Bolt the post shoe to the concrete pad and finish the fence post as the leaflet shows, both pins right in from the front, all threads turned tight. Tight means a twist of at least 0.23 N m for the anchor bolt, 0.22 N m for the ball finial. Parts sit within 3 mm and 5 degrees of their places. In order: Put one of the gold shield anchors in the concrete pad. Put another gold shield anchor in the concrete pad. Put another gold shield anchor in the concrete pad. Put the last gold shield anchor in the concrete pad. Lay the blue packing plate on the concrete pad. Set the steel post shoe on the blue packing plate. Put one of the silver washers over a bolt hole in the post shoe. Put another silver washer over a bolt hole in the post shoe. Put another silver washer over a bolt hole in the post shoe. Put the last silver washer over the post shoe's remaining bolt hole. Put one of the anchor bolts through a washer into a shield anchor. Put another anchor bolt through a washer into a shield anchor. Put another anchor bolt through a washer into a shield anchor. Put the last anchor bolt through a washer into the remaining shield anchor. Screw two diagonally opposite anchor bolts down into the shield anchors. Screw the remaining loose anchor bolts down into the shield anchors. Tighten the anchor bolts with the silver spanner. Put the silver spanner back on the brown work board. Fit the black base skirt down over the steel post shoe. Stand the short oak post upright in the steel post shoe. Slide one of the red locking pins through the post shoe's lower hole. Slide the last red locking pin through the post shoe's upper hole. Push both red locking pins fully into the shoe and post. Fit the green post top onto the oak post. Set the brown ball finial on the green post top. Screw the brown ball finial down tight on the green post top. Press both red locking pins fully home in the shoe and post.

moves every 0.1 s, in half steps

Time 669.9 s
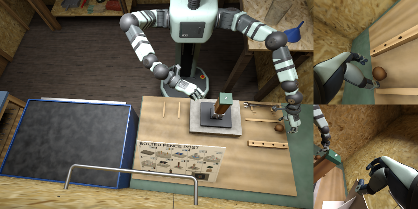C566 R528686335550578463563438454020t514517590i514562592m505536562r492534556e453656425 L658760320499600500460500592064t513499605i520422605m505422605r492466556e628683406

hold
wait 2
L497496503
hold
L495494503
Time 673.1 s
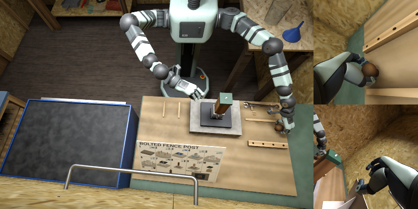C566 R528686335550578463563438454020t514517590i514562592m505536562r492534556e453656425 L657772320500600501460499592037t513486604i520437605m505437605r492466553e627690404

Lm500510498r500500498
Li499510498r500500498
Lr500500498
L497494503
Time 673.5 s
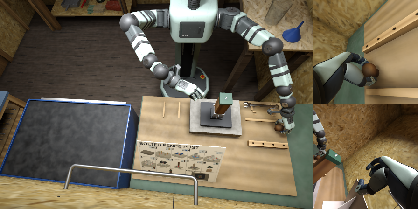C566 R528686335550578463563438454020t514517590i514562592m505536562r492534556e453656425 L657772320500600501460499592036t513486605i520438605m506437605r492466551e627690404

L497476503t501482496r500500498
L496456505
L490440505
L483430507500502500500r500499498e504458514
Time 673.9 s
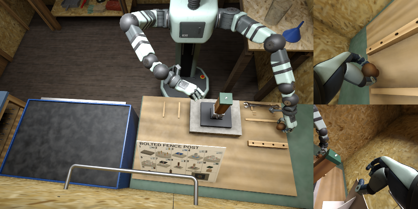C566 R528686335550578463563438454020t514517590i514562592m505536562r492534556e453656425 L657766321500600501460499592036t513486604i520438605m506437605r492466549e627684405

L475418507500506500500
L470408511500508500500
L465400510500508500500
L465398510500506500500r500499499
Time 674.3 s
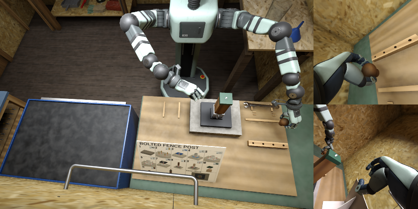C566 R528686335550578463563438454020t514517590i514562592m505536562r492534556e453656425 L650745322500600500465500594036t512486604i520438605m506437605r492465547e628670411

L464400508500506500500
L464400508500506500500
L464400511501508498500
L464398511500508500500
